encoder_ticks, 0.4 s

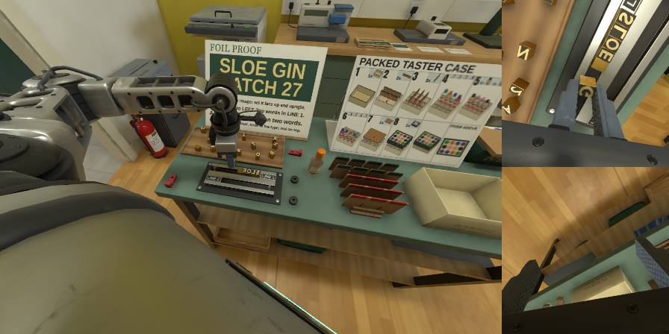R joints 154 85 -128 128 -70 107 -135, 286 -339 256, 0 0 -100, 0 100 0, 110. L joints 62 66 -71 124 -103 90 -1, 351 259 71, 0 0 -100, -84 -54 0, 18. Torso joints 407. Base. Head 31 52. Camera 104 39 453, 53 32 -79, 52 -85 0
3806,3018,590,3510,1256,3270,508,110,2753,2801,1239,3462,875,3077,2033,18,407,0,0,2048,2406,2639

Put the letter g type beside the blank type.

3806,3018,590,3510,1256,3270,508,110,2749,2793,1232,3473,868,3073,1919,15,407,0,0,2048,2406,2639
